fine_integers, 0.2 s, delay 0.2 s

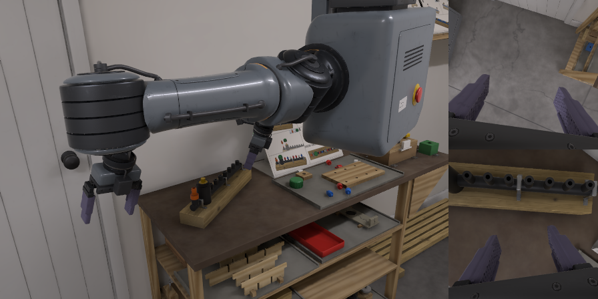R 478 -207 155, 37 10 -93, 46 -88 9, 68. L 407 433 269, 31 15 -94, -15 -97 -21, 94. Base. Camera -289 824 692, 61 -71 -36, -77 -64 -5
47807,-20666,15482,-29837,-7523,-6058,6820,40671,43279,26941,-29132,2617,-4410,9400,0,0,0

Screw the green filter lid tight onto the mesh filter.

42111,-31576,13914,-29923,-9463,-2195,6820,40648,43286,26947,-29118,2613,-4393,9400,18,15,-2
